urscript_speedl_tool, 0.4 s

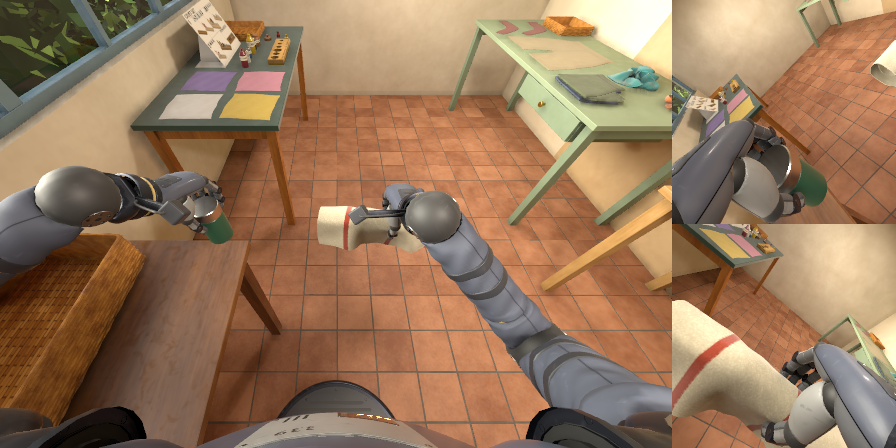R 122 452 367, 1 98 18, 0 -18 98, 52, tips 15 8 124, 21 75 126, 3 75 126, -13 72 121, -28 69 109. L -258 401 337, 4 99 14, -26 14 -96, 48, tips 15 -14 125, 21 -76 125, 4 -76 125, -13 -70 122, -27 -72 109. Base. Head 0 52. Camera 664, 0 79 62, 100 0 0

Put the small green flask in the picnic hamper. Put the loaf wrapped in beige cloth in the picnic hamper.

speedl(in_tool([0.000, 0.000, 0.000, 0.00, 0.00, 0.00]), a=5) # right
rq_move(155) # right
set_thumb([0.000, 0.000, 0.000]) # right
set_index([0.000, 0.000, 0.000]) # right
set_middle([0.000, 0.000, 0.000]) # right
set_ring([0.000, 0.000, 0.000]) # right
set_little([0.000, 0.000, 0.000]) # right
speedl(in_tool([0.000, 0.000, 0.000, 0.00, 0.00, 0.00]), a=5) # left
rq_move(167) # left
set_thumb([0.000, 0.000, 0.000]) # left
set_index([0.000, 0.000, 0.000]) # left
set_middle([0.000, 0.000, 0.000]) # left
set_ring([0.000, 0.000, 0.000]) # left
set_little([0.000, 0.000, 0.000]) # left
set_base([0.015, 0.000, 0.000])
set_head([0.00, 0.00])
